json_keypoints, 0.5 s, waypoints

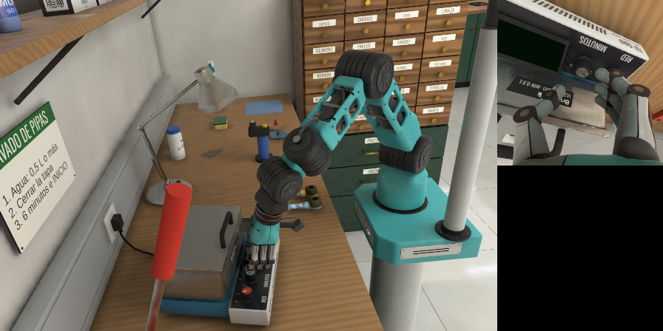R 489 312 125, 31 -6 -95, -21 97 -13, 36, tips 0 -26 122, 19 24 123, 0 24 123, -19 25 123. Camera 468 985 740, 1 -88 -48, -100 4 -9
{"arm": {"points": [451.5, 319.9, 239.1, 494.9, 285.4, 129.1, 483.1, 339.2, 121.6], "thumb": [0.0, -26.0, 121.5], "index": [19.3, 24.5, 123.0], "middle": [0.0, 24.5, 123.3], "ring": [-19.3, 24.6, 123.3]}}

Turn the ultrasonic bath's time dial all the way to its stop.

{"arm": {"points": [472.5, 321.5, 228.7, 518.2, 298.2, 116.6, 476.1, 333.9, 106.1], "thumb": [0.0, -26.4, 121.6], "index": [19.3, 25.0, 123.0], "middle": [0.0, 24.8, 123.4], "ring": [-19.3, 24.5, 123.4]}}
